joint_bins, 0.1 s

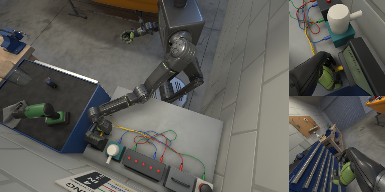R joints -40 12 0 136 -2 -20 91, 359 -189 142, 70 65 -30, 68 -73 -2, 15, tips 17 25 107, 17 68 107, 6 44 74, -10 40 66, -21 39 59. L joints 43 16 11 53 -12 -94 144, 573 470 35, 56 7 -82, 78 -39 50, 16, tips 17 -25 106, 17 -69 107, 6 -43 73, -10 -41 63, -21 -39 57. Torso joints 475. Base. Camera 240 635 954, 2 -39 -92, -99 13 -7

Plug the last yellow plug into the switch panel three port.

128 128 128 128 128 128 128 42 128 128 128 128 128 128 128 128 128 128 128 128 128 128 128 121 128 128 148 131 118 119 41 128 128 128 128 128 128 128 128 128 128 128 128 128 128 128 128 128 128 128
